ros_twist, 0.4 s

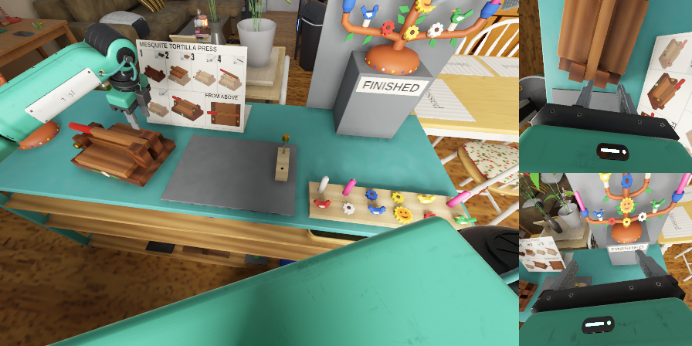R 413 -464 476, 83 -21 -51, -28 -96 -5, 110. L 702 172 177, 17 17 -97, 88 -47 7, 44. Base. Camera 126 -23 560, 58 -18 -80, -29 -96 0

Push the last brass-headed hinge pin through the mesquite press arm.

right_twist: {linear: {x: 0.000, y: 0.000, z: 0.000}, angular: {x: 0.00, y: 0.00, z: 0.00}}
right_gripper: {position: 0.110}
left_twist: {linear: {x: -0.088, y: -0.234, z: -0.002}, angular: {x: -0.63, y: 0.20, z: 0.25}}
left_gripper: {position: 0.044}
cmd_vel: {linear: {x: 0.000, y: 0.000}, angular: {z: 0.000}}
